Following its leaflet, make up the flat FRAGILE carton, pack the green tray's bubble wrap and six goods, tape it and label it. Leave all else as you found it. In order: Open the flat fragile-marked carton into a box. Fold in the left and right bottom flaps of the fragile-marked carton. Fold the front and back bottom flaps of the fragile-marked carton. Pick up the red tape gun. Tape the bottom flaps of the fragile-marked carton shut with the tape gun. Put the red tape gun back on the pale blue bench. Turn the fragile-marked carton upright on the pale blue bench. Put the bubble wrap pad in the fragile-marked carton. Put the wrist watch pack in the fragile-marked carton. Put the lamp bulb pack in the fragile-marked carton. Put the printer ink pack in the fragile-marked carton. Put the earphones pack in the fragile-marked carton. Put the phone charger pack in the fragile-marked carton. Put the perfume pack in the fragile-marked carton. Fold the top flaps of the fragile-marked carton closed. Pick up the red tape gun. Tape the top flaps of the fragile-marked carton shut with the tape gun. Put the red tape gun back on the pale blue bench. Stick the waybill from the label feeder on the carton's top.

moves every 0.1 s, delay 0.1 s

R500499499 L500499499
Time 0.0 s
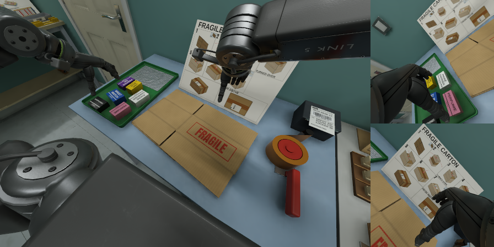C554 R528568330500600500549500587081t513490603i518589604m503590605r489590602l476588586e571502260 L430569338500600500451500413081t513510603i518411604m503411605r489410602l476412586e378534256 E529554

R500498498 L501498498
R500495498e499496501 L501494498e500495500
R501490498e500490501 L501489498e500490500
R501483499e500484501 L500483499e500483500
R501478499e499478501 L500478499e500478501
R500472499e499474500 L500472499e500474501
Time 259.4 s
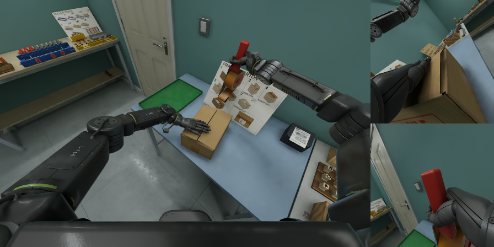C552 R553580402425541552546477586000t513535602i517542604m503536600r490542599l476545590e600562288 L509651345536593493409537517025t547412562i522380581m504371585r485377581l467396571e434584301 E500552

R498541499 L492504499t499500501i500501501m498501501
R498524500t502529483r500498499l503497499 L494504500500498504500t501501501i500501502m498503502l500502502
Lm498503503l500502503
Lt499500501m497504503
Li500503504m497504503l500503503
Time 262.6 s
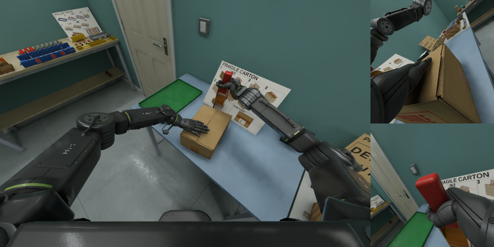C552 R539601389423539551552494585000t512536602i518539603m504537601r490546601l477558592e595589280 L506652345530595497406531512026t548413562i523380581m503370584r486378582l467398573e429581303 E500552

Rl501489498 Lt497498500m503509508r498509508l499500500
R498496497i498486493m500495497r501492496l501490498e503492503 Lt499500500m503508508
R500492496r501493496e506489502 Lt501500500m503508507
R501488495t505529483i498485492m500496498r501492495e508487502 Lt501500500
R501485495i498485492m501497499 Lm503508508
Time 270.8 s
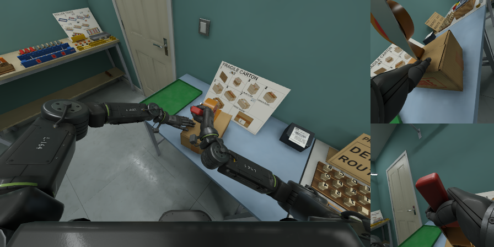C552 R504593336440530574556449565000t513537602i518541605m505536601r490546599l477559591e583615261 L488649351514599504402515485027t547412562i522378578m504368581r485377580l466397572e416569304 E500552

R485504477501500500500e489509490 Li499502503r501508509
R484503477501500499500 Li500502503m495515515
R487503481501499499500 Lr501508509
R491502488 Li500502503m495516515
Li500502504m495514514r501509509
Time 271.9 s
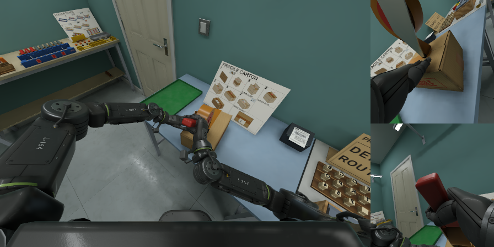C552 R497595327440528575554445563000t513537602i518541605m505536601r490546599l477559591e579619256 L488649351515599504402515485026t547412562i522379580m504369583r485378582l466397572e416569304 E500552

R489503485500500499500 Li501501502m494518516r501509508
R486503481500499499500r500496498
R485503479500499499500 Li501502503m494519517
R485504479499499499500l500491499 Li501504504m494519517r501509508
R485504479500499499500 Li501504504m494520517r501509509
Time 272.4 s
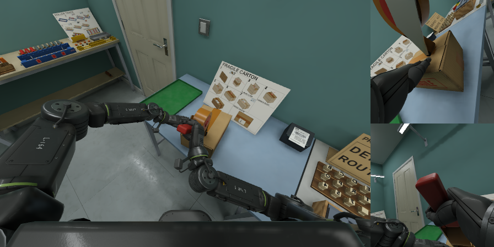C552 R493596320440528575553443563000t513537602i518541605m505536601r490546599l477559592e576621254 L488649351515599504402515485026t547412562i522379581m504369583r485379582l466397572e416569304 E500552

R485504479500499499500i497481490m499498500r500495498l500490498e485510482 Lm494520517r501510509
R484504478500499498500i497482490m499495497r500496498e484511478 Li501504505
R485504479i497481489m500498499r500495498e485509480 Lm494521517r501509508
R485506480501500498500m500498499 Li501503504m494521517r501509509
R486509481504500497500 Lm494521517
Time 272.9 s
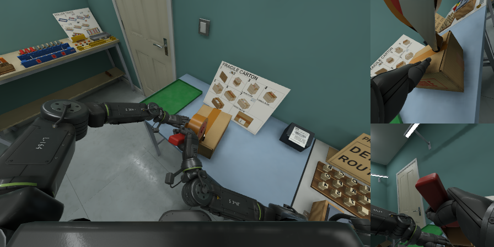C552 R488597312441529575550440562000t513537602i518541605m505536602r490546599l477559591e571624247 L488648351515599504402516485025t547412562i522380582m504370585r485380583l466397572e416569304 E500552

R486515482508499494500i497481490 Li501502503m494521517r501508508
R486522481514497490500 Li501504504r501507507
R485529480518496486500 Li501505505m494521518r501506506
R485533480522495484500i497480489 Li501503502
R485535480523494483500
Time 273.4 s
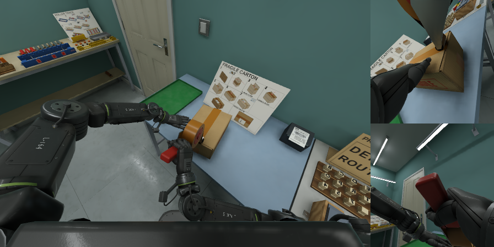C552 R482604304443523579540424551000t513537602i518541605m504536602r490545599l476558591e571625244 L488648352515599504402516485024t547412562i522381583m504371585r485380583l466397572e416569304 E500552

R484536480524493482500i497481489m500495496 Li501502501
R484537480524493482500i497480489 Li502502501m494520517r501505505
R484536480525493482500l502492499 Li502502501
R487531483521495485500 Li502502500m494520516
R491520489514496490500m500496498l503493499 Lr501504505
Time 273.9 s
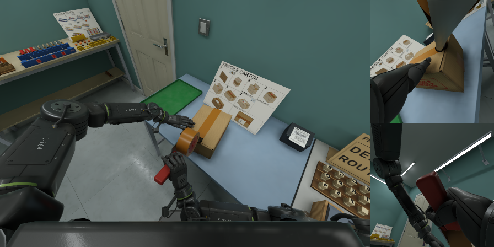C552 R476617296440510580516404524000t513537602i518541605m504535601r490542597l475554591e573624247 L488648351515599504402516485025t547412562i522380583m504370585r485380583l466397572e416569304 E500552

Ri497479488l503493499 Lr501504505
Rt503529483i497478487r500504503 Li501502501m494522518r501504504
Li501500499m494523518r501505505
Rr500502502l503493498 Li500499499
Li500502503m494523518r501504504
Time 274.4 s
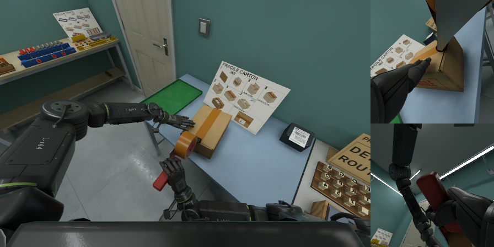C552 R475621293439507579510402516000t513537602i518541605m504534601r490545600l475552591e572623249 L488649351515599504402516485025t547412562i524380580m504370584r485379583l466397572e416569304 E500552

Rl504493498 Li499500502m494523518
R500500501r500499500 Li499498499r501504503
R501501502 Li499499500m494524518r501504503
R501501503i497478487l504494498 Li499501501r501503503
Rr500499500 Lm494524519r501503502
Li500501501r501503502
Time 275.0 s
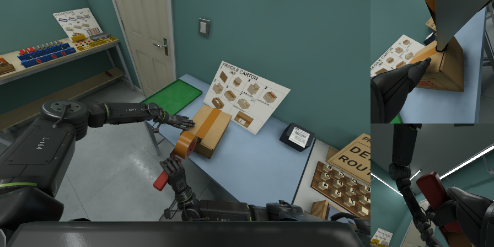C552 R475621294439507579510402516000t513537602i518541605m504534601r490544600l476552591e572623249 L488648351515599504402516485025t547412562i523379581m504371585r485379583l466397572e416569304 E500552

Rr500499500 Lr501502501
Rr500499500 Lr501501500
Lm494525519r501501499
Rr500499500 Lm494525520r501500498
R497503495502501498500 Lr500500497
R493508488505501497500r500499500 Li500501502m494526520
